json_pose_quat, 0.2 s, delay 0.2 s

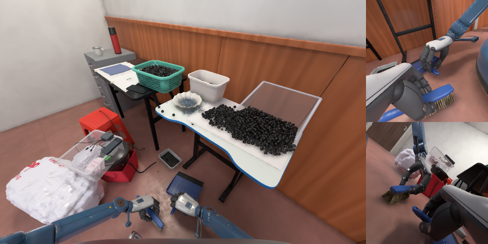R 512 54 53, 29 43 -85, 39 76 52, 21, tips 22 43 176, 30 85 178, 6 87 178, -18 86 173, -39 85 155. L 454 198 66, -21 -31 -93, -71 70 -8, 30, tips 22 -37 177, 30 -89 178, 5 -88 178, -18 -87 173, -39 -86 155. Head 0 40. Camera 139 1 1159, 76 0 -65, 0 -100 0
{"right": {"position": [0.512, 0.054, 0.053], "rotation": [0.093, 0.237, 0.933, 0.255], "gripper": 0.021, "thumb": [0.022, 0.043, 0.176], "index": [0.030, 0.085, 0.178], "middle": [0.006, 0.087, 0.178], "ring": [-0.018, 0.086, 0.173], "little": [-0.039, 0.085, 0.155]}, "left": {"position": [0.454, 0.198, 0.066], "rotation": [0.159, 0.371, -0.908, 0.107], "gripper": 0.030, "thumb": [0.022, -0.037, 0.177], "index": [0.030, -0.089, 0.178], "middle": [0.005, -0.088, 0.178], "ring": [-0.018, -0.087, 0.173], "little": [-0.039, -0.086, 0.155]}, "head": [0.000, 0.699]}

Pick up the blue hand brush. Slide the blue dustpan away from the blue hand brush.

{"right": {"position": [0.512, 0.054, 0.054], "rotation": [0.092, 0.238, 0.932, 0.258], "gripper": 0.006, "thumb": [0.024, 0.075, 0.165], "index": [0.029, 0.068, 0.172], "middle": [0.006, 0.079, 0.174], "ring": [-0.018, 0.082, 0.172], "little": [-0.039, 0.084, 0.155]}, "left": {"position": [0.455, 0.197, 0.094], "rotation": [0.159, 0.372, -0.908, 0.107], "gripper": 0.015, "thumb": [0.024, -0.071, 0.166], "index": [0.029, -0.069, 0.171], "middle": [0.006, -0.079, 0.174], "ring": [-0.017, -0.083, 0.171]}}
